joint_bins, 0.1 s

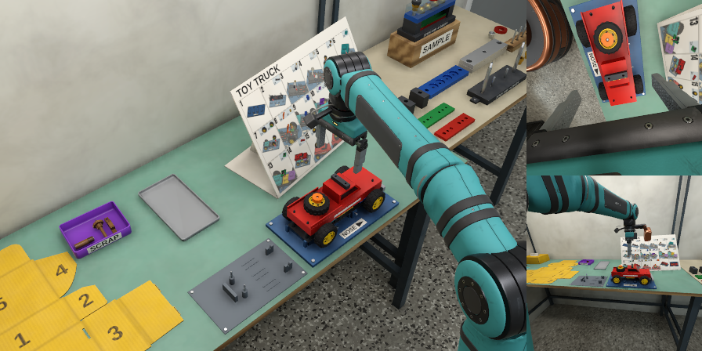R joints 10 4 89 0 87 68, 693 -108 219, 0 0 -100, 98 21 -1, 110. Camera -89 504 1098, 64 -33 -70, -47 -88 -1

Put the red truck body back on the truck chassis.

done
